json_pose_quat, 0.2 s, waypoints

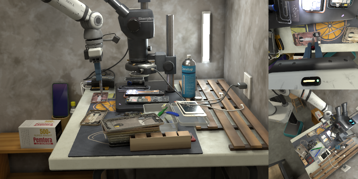R 57 717 98, 4 5 -100, 74 -67 0, 10. Camera 1230 -196 450, -70 66 -27, 69 72 -4
{"arm": {"position": [0.057, 0.717, 0.098], "rotation": [0.014, -0.913, -0.407, -0.028], "gripper": 0.010}}

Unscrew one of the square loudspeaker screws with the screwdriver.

{"arm": {"position": [0.059, 0.715, 0.096], "rotation": [0.006, -0.783, -0.621, -0.029], "gripper": 0.001}}
